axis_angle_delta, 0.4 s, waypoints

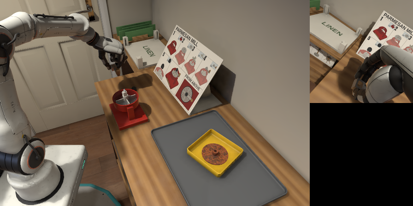R 268 575 153, -6 10 -99, 88 47 0, 23, tips 21 44 176, 34 89 178, 8 89 178, -14 58 80, -31 59 73. Camera 528 -448 786, -4 75 -66, 100 2 -4

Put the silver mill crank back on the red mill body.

position: 3.0 -7.2 4.9; rotation: -0.81 -0.38 -0.44 4.0; gripper: 0.8; thumb: 0.1 1.4 -0.4; index: -0.1 -0.8 -0.2; middle: 0.0 -0.6 -0.2; ring: 0.0 0.3 -0.2; little: 0.1 0.0 -0.1
